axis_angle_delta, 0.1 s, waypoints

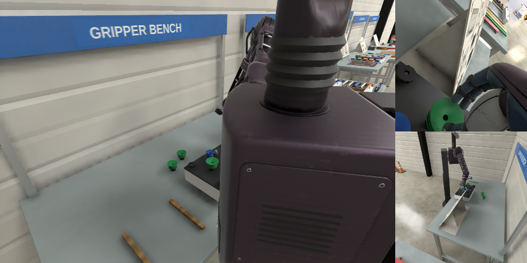R 96 -595 171, 0 0 -100, -58 -81 0, 25, tips 13 20 105, 20 57 106, 5 58 105, -8 34 56, -18 33 50. Base. Camera 101 228 635, 20 -86 -47, -98 -22 -3

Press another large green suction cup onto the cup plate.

position: 0.0 -0.1 -0.2; rotation: -0.40 0.63 0.67 0.7; gripper: 1.8; thumb: 0.0 0.2 0.0; index: -0.1 0.0 0.0; middle: 0.0 -0.1 0.0; ring: 0.0 -0.1 0.0; little: 0.0 0.0 0.0
base: 0.0 0.0 0.0
